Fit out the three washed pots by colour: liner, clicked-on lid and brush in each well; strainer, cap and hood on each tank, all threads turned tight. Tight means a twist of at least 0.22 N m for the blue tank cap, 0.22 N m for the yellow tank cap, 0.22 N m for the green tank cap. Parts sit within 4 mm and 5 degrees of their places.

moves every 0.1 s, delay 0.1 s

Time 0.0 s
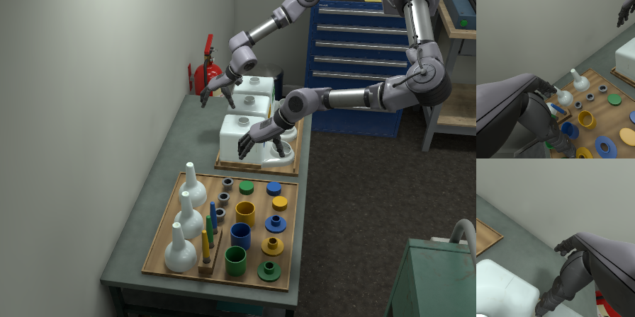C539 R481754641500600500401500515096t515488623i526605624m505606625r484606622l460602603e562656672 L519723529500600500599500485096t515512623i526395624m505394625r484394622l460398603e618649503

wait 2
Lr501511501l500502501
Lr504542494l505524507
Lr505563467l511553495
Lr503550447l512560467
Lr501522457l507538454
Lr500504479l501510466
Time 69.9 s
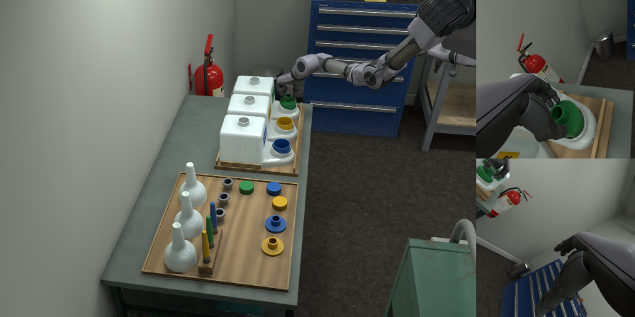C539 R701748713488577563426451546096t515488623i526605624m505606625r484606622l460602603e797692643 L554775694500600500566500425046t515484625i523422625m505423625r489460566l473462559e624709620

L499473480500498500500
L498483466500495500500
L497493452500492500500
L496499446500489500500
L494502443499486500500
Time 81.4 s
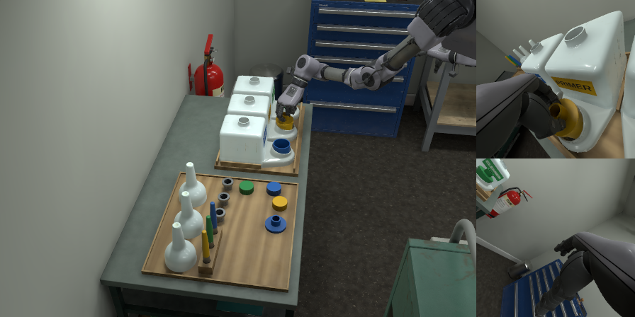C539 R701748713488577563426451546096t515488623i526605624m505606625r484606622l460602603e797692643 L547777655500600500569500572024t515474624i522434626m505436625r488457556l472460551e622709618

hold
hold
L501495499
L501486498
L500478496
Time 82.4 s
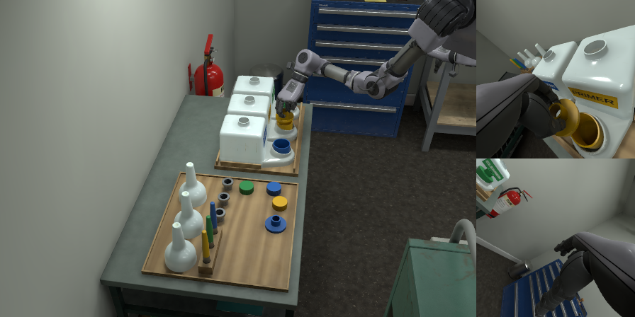C539 R701748713487577563426451546096t515488623i526605624m505606625r484606622l460602603e797692643 L546767646500600500569500572024t515474624i522434626m505436625r488457556l472460551e625714611

L499500489
L499500496
hold
L500500500
hold
hold
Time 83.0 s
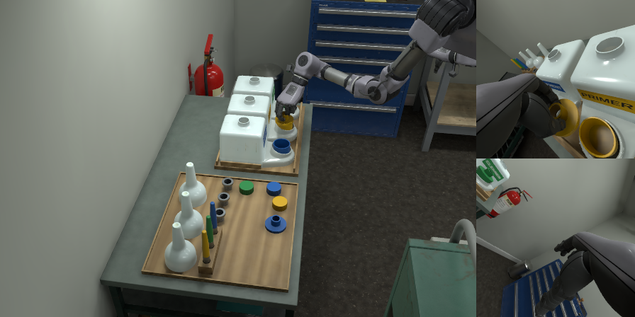C539 R701748713488577563426451545096t515488623i526605624m505606625r484606622l460602603e797692643 L546767641500600500569500572024t515474624i522434626m505436625r488457556l472460551e626716606

hold
L500500501
hold
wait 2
L502501510
L503503520501500501500
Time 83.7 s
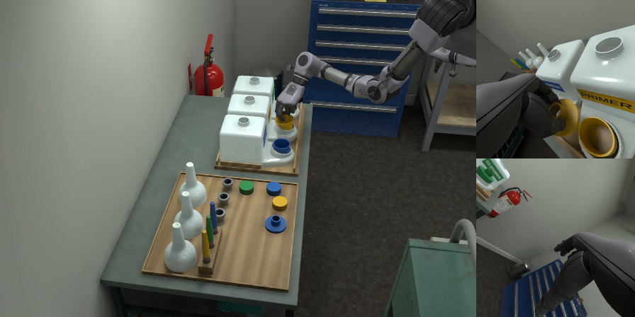C539 R701748713488577563426451546096t515488623i526605624m505606625r484606622l460602603e797692643 L546767641500600500569500572024t515474624i522434626m505436625r488457556l472460551e626716606

L505507531502500502500
L505511533502500503500
L504514523
L502514511
L500513503
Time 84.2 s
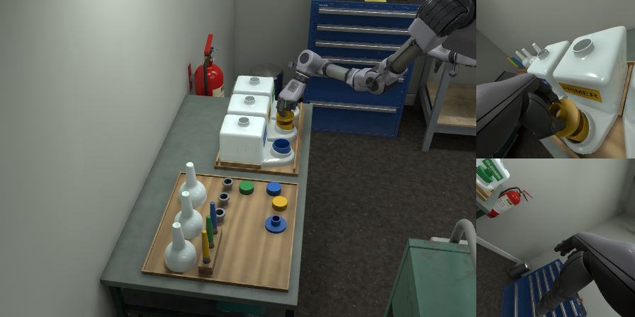C539 R701748713488577563426451545096t515488623i526605624m505606625r484606622l460602603e797692643 L548771654497600502569501572024t515474624i522434626m505436625r488457556l472460551e625711616

L500512501
L500511500
L500510499
L500506500
hold
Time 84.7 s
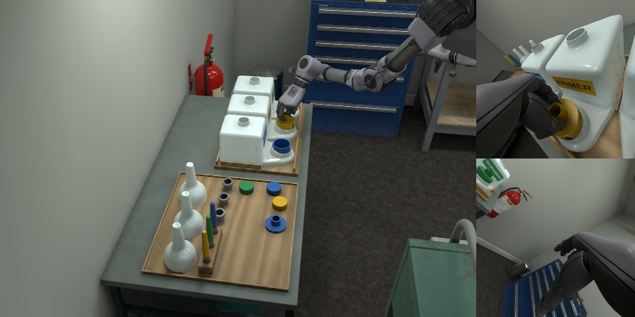C539 R701748713488577563426451546096t515488623i526605624m505606625r484606622l460602603e797692643 L548778655497600502569501572024t515474624i522434626m505436625r488457556l472460551e624710617

L500500500
hold
Lt507461482i498525490m500517493
hold
L500501500
L500503500
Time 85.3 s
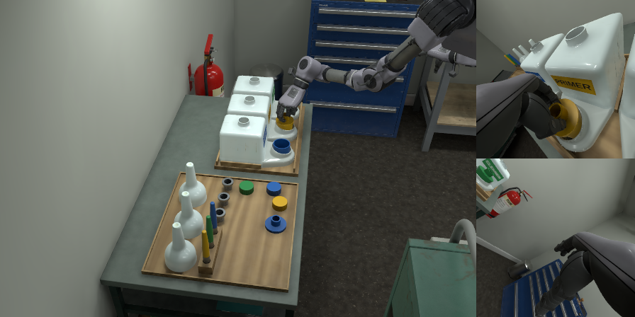C539 R701748713488577563426451546096t515488623i526605624m505606625r484606622l460602603e797692643 L548778655497600502569501572024t516474624i522434626m505436625r488457556l472460551e624710617

L500505500
L502508500
L504512500
L506516500
L507517500t503460483i498523492m500517492
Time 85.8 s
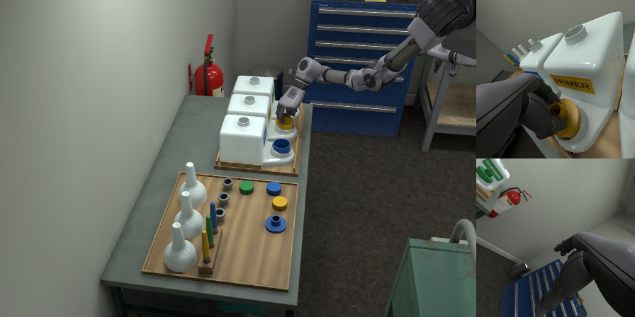C539 R701748713487577563426451545096t515488623i526605624m505606625r484606622l460602603e797692643 L548779655496600502569501572024t516474624i522434626m505436625r488457556l472460551e624710618

hold
L506515499
L505511499
L504508499
L503504499
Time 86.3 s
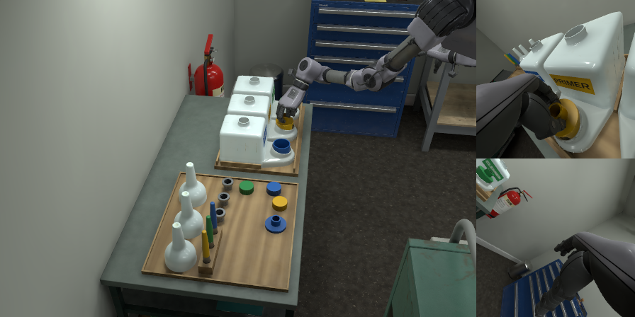C539 R701748713487577563426451546096t515488623i526605624m505606625r484606622l460602603e797692643 L548779655496600502569501573024t515474624i522434626m505436625r488457556l472460551e624710618

L502502499
L501501501
L501500501
L501500501
hold
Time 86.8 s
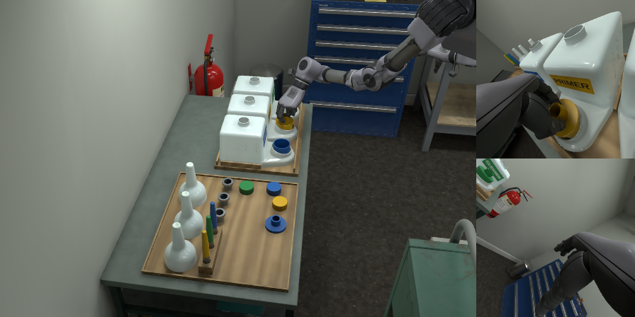C539 R701748713488577563426451546096t515488623i526605624m505606625r484606622l460602603e797692643 L548779656497600502569501572024t514474624i522434626m505436625r488457556l472460551e623710618

hold
Lt504469489i499517494m500514494
Lt501489497i500506498m500505498
Lt500501500i500499500m500499500
hold
Li500499500
Lt500500499m500499500
Lt500502500i500497500m500497500
Lt500505500i501493500m500493500r500501503l500501502
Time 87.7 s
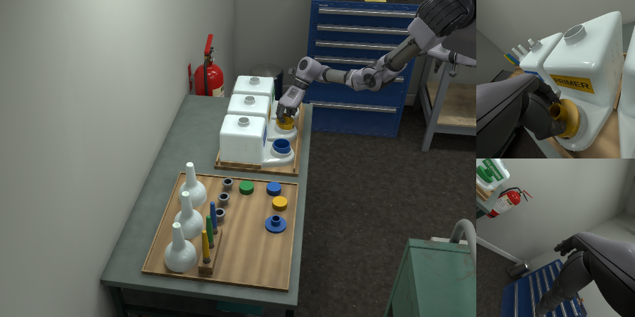C539 R701748713488577563426451545096t515488623i526605624m505606625r484606622l460602603e797692643 L548779656497600502569501572029t514477624i522432626m505433625r488457556l472460551e623710618

Lt501507500i501492499m500491500r500502506l501502505
Lt501504500m500494500r500503507l501502506
Li500498500r500501505
Lt500499500r500500504l500500503
Ll500500502
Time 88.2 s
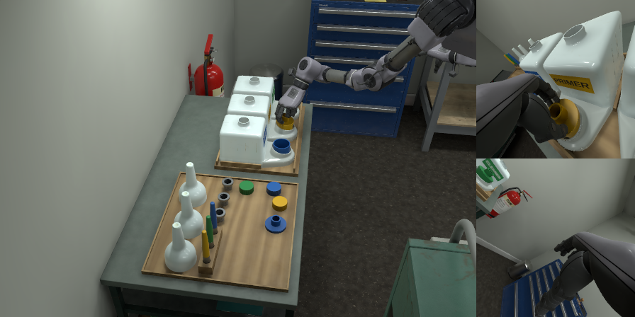C539 R701748713488577563426451546096t515488623i526605624m505606625r484606622l460602603e797692643 L548779656497600502569501572043t515483624i523424625m505425625r489460564l473462557e623710618

Lr500500502
hold
hold
L500489500t500502500i500498500m500497500
L500478499
L499470494
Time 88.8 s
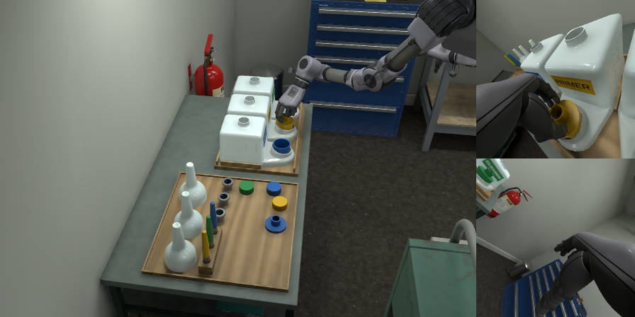C539 R701748713488577563426451546096t515488623i526605624m505606625r484606622l460602603e797692643 L548776656497600502569501572044t515483624i523423626m505423625r489460566l473462559e624710618

L498471485
L495477468
L494485452
L493495443
L492501441
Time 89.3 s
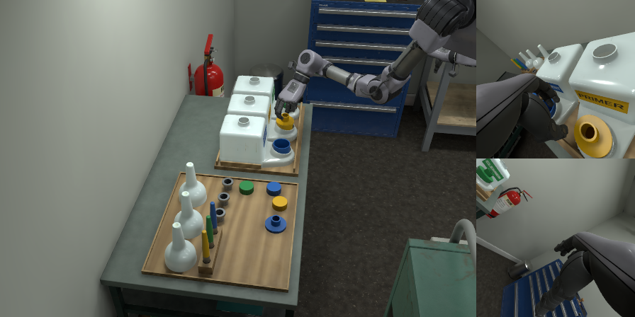C539 R701748713487577563426451546096t515488623i526605624m505606625r484606622l460602603e797692643 L546765641497600502569501572046t515484624i523422626m505422625r489460566l473462559e627716607

L492506441499499499500
L493508442
L492510442
L492511442
L492511441
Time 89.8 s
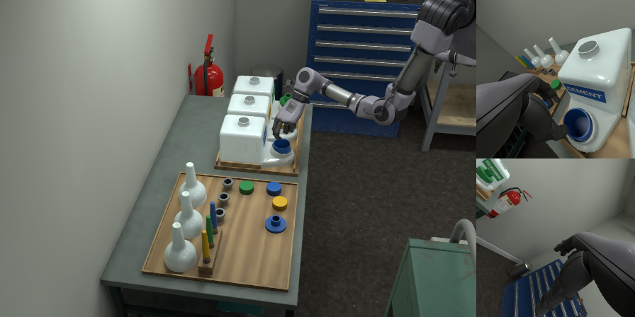C539 R701748713487577563426451545096t515488623i526605624m505606625r484606622l460602603e798692644 L542768611498600502569500573046t515484624i523422626m505422625r489460566l473462559e626721581

L493512442499500499500
L493513442
L492512443
L492512442
L492512441
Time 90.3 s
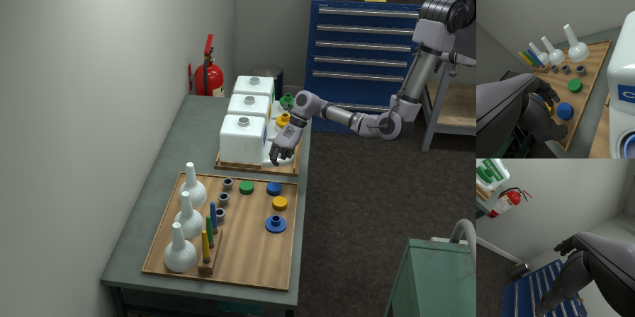C539 R701748713487577563426451545096t515488623i526605624m505606625r484606622l460602603e798692644 L539775581499600501569500572046t515484624i523422626m505422625r489460566l473462559e623717553

L493512442
L493512443499500499500
L492513442
L492513443
L493513443
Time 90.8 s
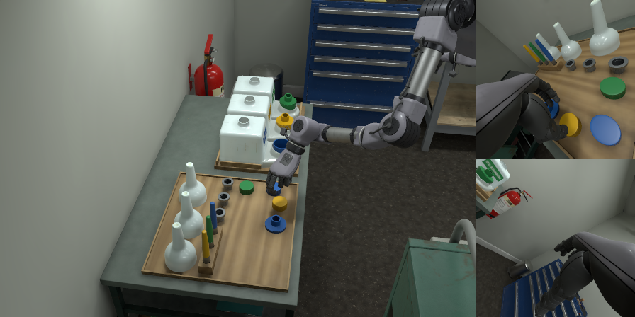C539 R701748713487577563426451545096t515488623i526605624m505606625r484606622l460602603e798692644 L535781551500600500569500572046t515484624i523422626m505422625r489460566l473462559e619705530

L493511447
L494508458
L496506470
L499504484
hold
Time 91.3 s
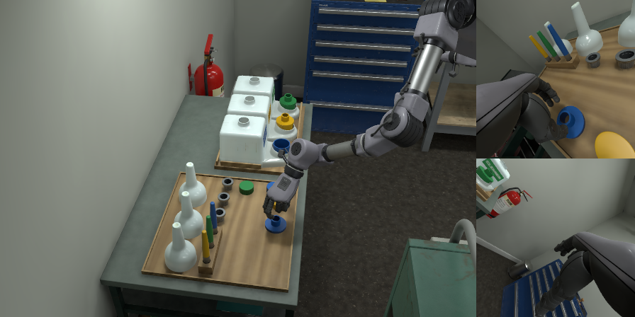C539 R701748713487577563426451545096t515488623i526605624m505606625r484606622l460602603e797692643 L532786529500600500569500572046t515484624i523422626m505422625r489460566l473462559e616696521

hold
hold
L500507501t500499500i500501500
L500515501t500494500i500503500m500503500r500500499
L500521501t500499500i500502500m500501500r500501500
L500523500t500497500i500502500m500502500r500501500
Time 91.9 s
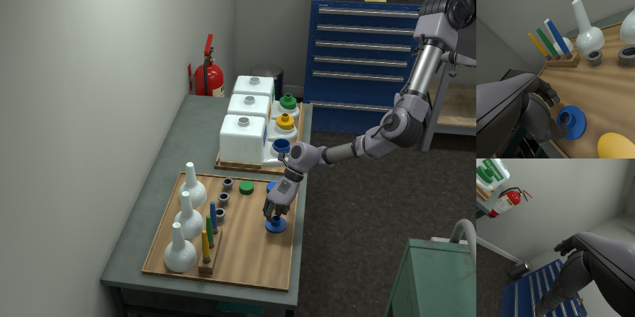C539 R701748713488577563426451546096t515488623i526605624m505606625r484606622l460602603e797692643 L532789529500600500569500572044t515482624i523423626m505423625r489460566l473462559e616698523

L500521500t500501500r500500501
L501516501t500501500
L500508500
hold
Li500499500
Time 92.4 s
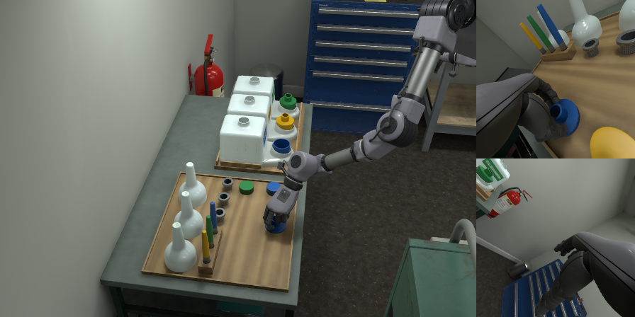C539 R701748713488577563426451546096t515488623i526605624m505606625r484606622l460602603e797692643 L532798529500600500569500572042t515481624i523425626m505424625r489460567l473462559e617705531

hold
L500500500
hold
Lt500497500i500505499m500503500
Lt500496500i499506499m500505500
Lt500496500i500505500
Lt500496500i500504500m500505500
Lt500497500i500504500m500505500
